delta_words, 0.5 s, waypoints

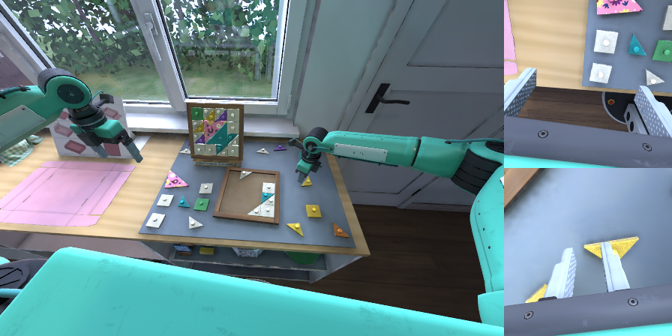R 220 579 451, 0 100 0, 60 0 80, 28. L -413 374 377, 0 100 0, 99 0 -15, 110. Base. Head 9 49. Camera 1403, 0 75 66, 100 0 0

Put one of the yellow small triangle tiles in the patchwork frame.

R right 40 down 10 away 8 tipaway 0 L right 0 tipaway 0 B500500500
